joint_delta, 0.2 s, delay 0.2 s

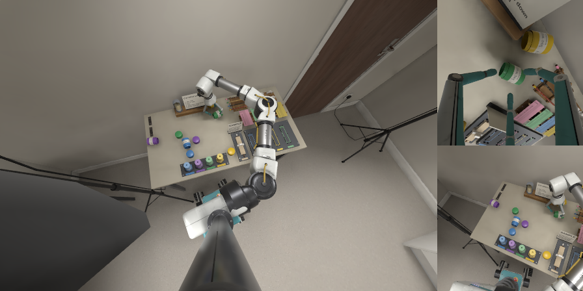R joints 90 40 -90 72 -102 94 -64, 634 -275 86, 2 -22 -98, 10 -97 22, 71, tips 0 -42 199, 36 21 199, -36 21 199. Torso joints 376. Camera 50 -32 1016, 32 -15 -93, -42 -91 0

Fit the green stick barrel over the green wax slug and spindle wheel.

R496499485497501480492501t500500500i500501500m500500500
